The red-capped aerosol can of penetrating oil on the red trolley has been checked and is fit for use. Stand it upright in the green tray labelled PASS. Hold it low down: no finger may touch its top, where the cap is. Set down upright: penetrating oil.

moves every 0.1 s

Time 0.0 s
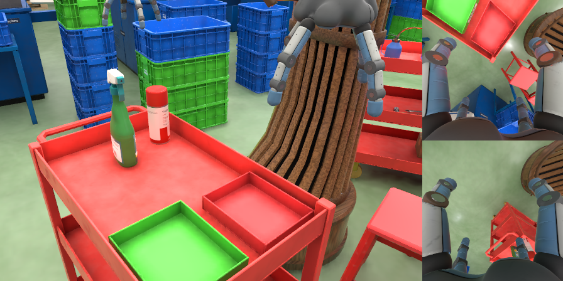C530 R422571612500600500550500413195t500390679i609500679m500609679r391500679e500505682 L549561401500600500451500587195t500610679i610500679m500390679r390500679e588524491

R501499500 L501500500i499500500m500501500r501500500
L497501505500501500500t500494500i494500500m500506500r506500500
L489502513500502500500t500488500i488500500m500512500r512500500
L480503523500504500500t500489500i488500500m500512500r512500500
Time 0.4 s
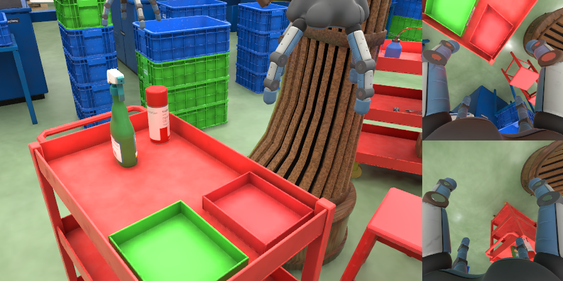C530 R422571612500600500550500413195t500390679i609500679m500609679r391500679e499505682 L545561404500600500453500588181t500601679i601500679m500399679r399500679e588524493

L471504531500507500500t500491500i489500500m500511500r511500500
L466506536500508500500t500494500i489500500m500511500r511500500
L465507539500507500500t500495500i489500500m500511500r511500500
L465506539500507501500t500495500i489500500m500511500r511500500
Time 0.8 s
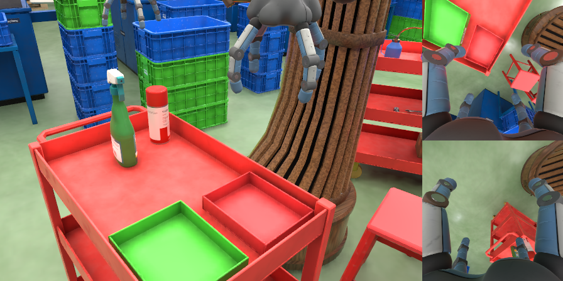C530 R422571612500600500550500413195t500390679i609500679m500609679r391500679e499505682 L532564418501600499461501592162t500593679i589500679m500411679r411500679e588526500

L465507538501508501500t500493500i489500500m500511500r511500500
L465507537501508501500t500492500i489500500m500511500r511500500
L465507538500508500500t500491500i489500500m500511500r511500500
L465507538500508500500t500491500i488500500m500512500r512500500
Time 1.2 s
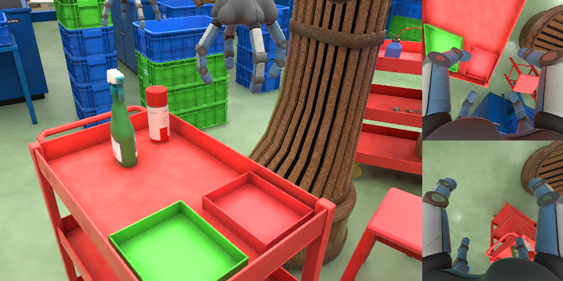C530 R422571612500600500550500413195t500390679i609500679m500609679r391500679e499505682 L515567436501600499473501596140t500584679i576500679m500424679r424500679e587527505

L465507538501507501500t500491500i489500500m500511500r511500500
L465506538501507501500t500491500i495500500m500505500r505500500
L465506537501508501500t500491500i496500500m500504500r504500500
L465506538501508501500t500490500
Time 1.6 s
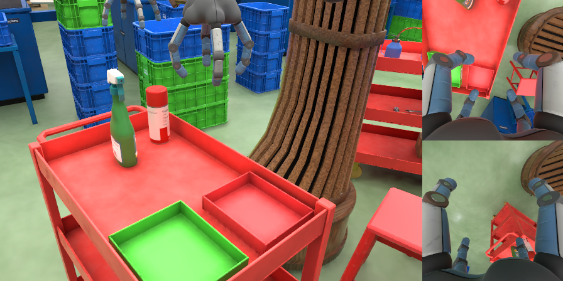C530 R422571612500600500550500413195t500390679i609500679m500609679r391500679e499505682 L497571455501600500486500599117t500571679i566500679m500434679r434500679e584527508

L465506538500508501500t500498499i493500499m500507499r507500499
L465507537500508501500t500490498i481500496m500519496r519500496
L465509537501507501500t500499500i499500500m500501500r501500500
L466512537501507501500t500498501i506500501m500495501r494500501
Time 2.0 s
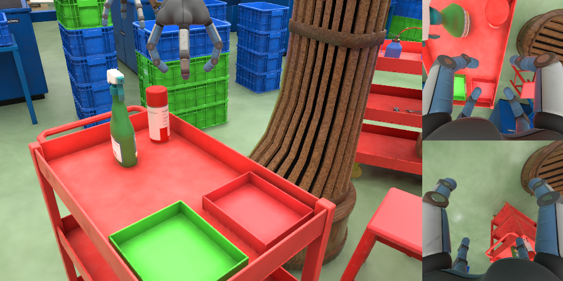C530 R422571612500600500550500413195t500390679i609500679m500609679r391500679e499505682 L481575472501600500497500600101t500564678i557500678m500443678r443500678e577525509

L466514536500508501500t500501501
L468518535500508501500
L468520534500507501500m500498500
L471521531501505501500
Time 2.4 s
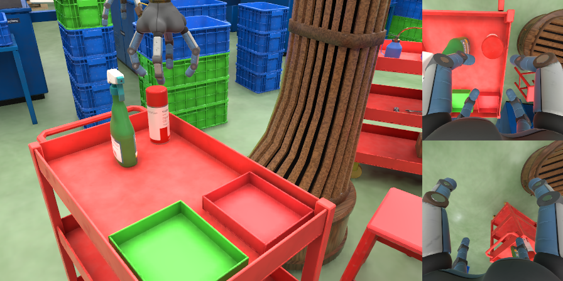C530 R422571612500600500550500413195t500390679i609500679m500609679r391500679e499505682 L466583488501600499508501600109t500565679i565500679m500436679r435500679e568522510

L476519526501502502500
L482515519
L489510513
L495505507
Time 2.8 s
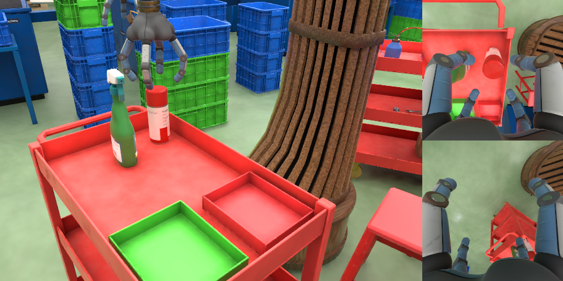C530 R421571612500600500550500413195t500390679i609500679m500609679r391500679e500505682 L458590496501600500509500600109t500565679i565500679m500436679r435500679e562520511

hold
L501500499
L501499499
hold
hold
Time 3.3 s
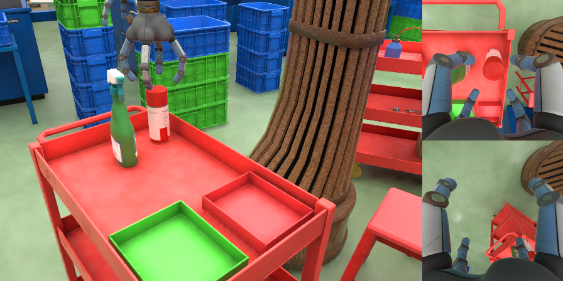C530 R422571612500600500550500413195t500390679i609500679m500609679r391500679e500505682 L458590496500600500509500600109t500565679i565500679m500436679r435500679e562520511

hold
L503499499
hold
hold
L502500500
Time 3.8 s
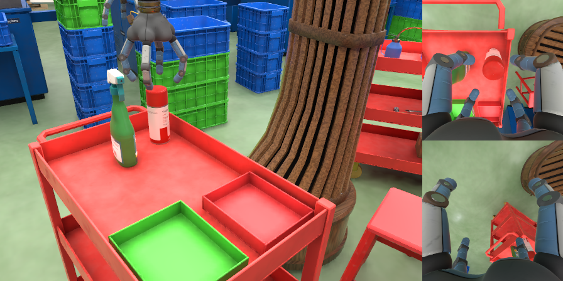C530 R422571612500600500550500413195t500390679i609500679m500609679r391500679e500505682 L458590496500600500509500600109t500565679i565500679m500436679r435500679e562520511

L502507500
L503516501
L503526502
L504534502t500497500i497500500m500503500r503500500
